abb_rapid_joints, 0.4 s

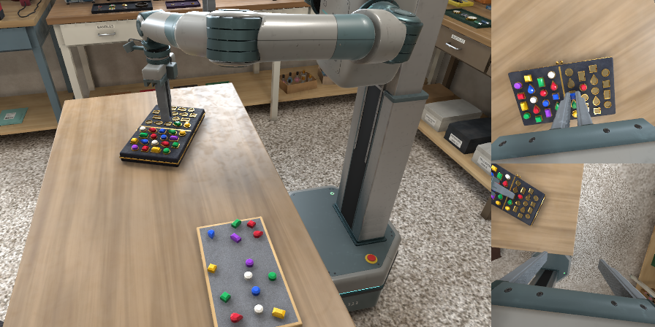R joints 121 52 -94 122 -63 97 -108, 459 -250 258, 0 0 -100, 0 -100 0, 128. L joints 100 19 -104 89 -81 80 46, 637 50 63, 0 0 -100, -38 -93 0, 13. Torso joints 663. Base. Camera 616 1064 629, -17 -78 -60, -98 21 0
T_ROB_R: MoveAbsJ [120.8,51.6,-94.0,122.3,-63.2,96.7,-108.3], vmax, fine, tool0;
T_ROB_R: g_MoveTo 128.0;
T_ROB_L: MoveAbsJ [99.8,18.8,-103.9,89.2,-80.6,79.6,46.3], vmax, fine, tool0;
T_ROB_L: g_MoveTo 12.7;
Set_torso [662.8];
Set_base [0.0,0.0,0.0];

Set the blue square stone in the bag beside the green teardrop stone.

T_ROB_R: MoveAbsJ [120.7,51.6,-94.0,122.3,-63.2,96.7,-108.4], vmax, fine, tool0;
T_ROB_L: MoveAbsJ [99.4,18.8,-104.0,89.3,-80.9,79.2,46.6], vmax, fine, tool0;
T_ROB_L: g_MoveTo 0.0;
